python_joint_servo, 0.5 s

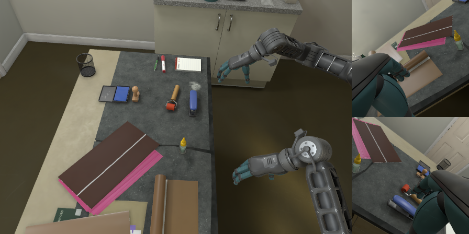R joints 42 61 -21 116 57 -90 33, 536 -343 244, 0 0 -100, 100 0 0, 96, tips 15 -12 123, 21 106 124, 4 106 125, -13 107 122. L joints 77 39 -67 120 52 -98 71, 503 90 229, 0 0 -100, -100 0 0, 96, tips 15 12 123, 21 -106 124, 4 -106 125, -13 -107 122. Torso joints 376. Base. Camera 774 510 1021, 0 -63 -78, -100 -5 5
right.servo_j([0.741, 1.060, -0.374, 2.020, 1.003, -1.576, 0.569])
right.gripper.move(0.096)
right.move_thumb(0.015, -0.012, 0.123)
right.move_index(0.021, 0.106, 0.124)
right.move_middle(0.004, 0.106, 0.125)
right.move_ring(-0.013, 0.107, 0.122)
left.servo_j([1.339, 0.676, -1.170, 2.101, 0.901, -1.707, 1.238])
left.gripper.move(0.096)
left.move_thumb(0.015, 0.012, 0.123)
left.move_index(0.021, -0.106, 0.124)
left.move_middle(0.004, -0.106, 0.125)
left.move_ring(-0.013, -0.107, 0.122)
torso.move(0.376)
base.move(0.000, 0.000, 0.000)

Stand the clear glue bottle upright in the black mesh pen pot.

right.gripper.move(0.072)
right.move_index(0.016, 0.106, 0.124)
right.move_middle(0.006, 0.044, 0.074)
right.move_ring(-0.010, 0.040, 0.067)
